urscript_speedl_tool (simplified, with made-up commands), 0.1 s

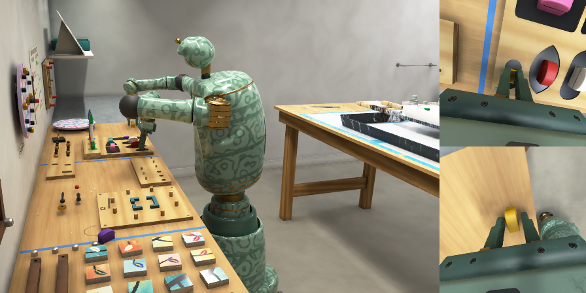R -476 538 2242, 0 100 0, 96 0 28, 32. L -337 524 1747, -21 97 -7, -33 0 95, 11. Base. Camera 557, 1 28 96, 100 -3 0

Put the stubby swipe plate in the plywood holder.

right: speedl(in_tool([0.000, 0.000, 0.000, 0.00, 0.00, 0.00]), a=5)
right: rq_move(181)
left: speedl(in_tool([0.000, 0.000, 0.000, 0.00, 0.00, 0.00]), a=5)
left: rq_move(255)
set_base([0.000, 0.000, 0.00])
